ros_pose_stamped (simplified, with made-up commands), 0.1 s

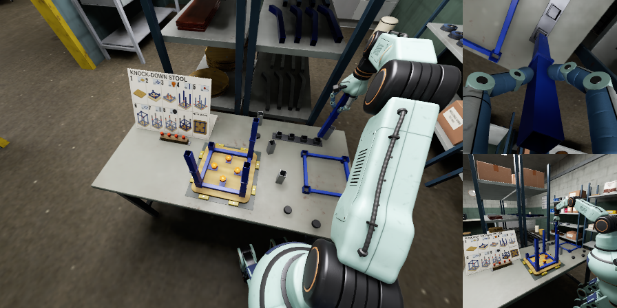R 514 -393 263, 0 1 -100, 92 -40 -1, 20, tips 0 -16 144, 17 8 145, -17 8 145. Base. Camera 42 195 783, 54 -12 -84, -21 -98 0
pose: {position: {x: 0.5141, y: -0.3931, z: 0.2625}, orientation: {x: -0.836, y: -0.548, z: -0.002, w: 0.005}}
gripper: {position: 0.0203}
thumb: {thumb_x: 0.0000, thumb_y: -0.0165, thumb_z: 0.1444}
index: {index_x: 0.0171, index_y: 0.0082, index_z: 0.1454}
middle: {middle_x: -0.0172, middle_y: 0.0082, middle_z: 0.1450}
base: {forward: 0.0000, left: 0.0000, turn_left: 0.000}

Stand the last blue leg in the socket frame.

pose: {position: {x: 0.5133, y: -0.3592, z: 0.2975}, orientation: {x: -0.836, y: -0.548, z: -0.002, w: 0.006}}
gripper: {position: 0.0054}
thumb: {thumb_x: 0.0000, thumb_y: -0.0103, thumb_z: 0.1416}
index: {index_x: 0.0030, index_y: 0.0022, index_z: 0.1384}
middle: {middle_x: -0.0039, middle_y: 0.0023, middle_z: 0.1381}
base: {forward: -0.0001, left: 0.0001, turn_left: 0.000}
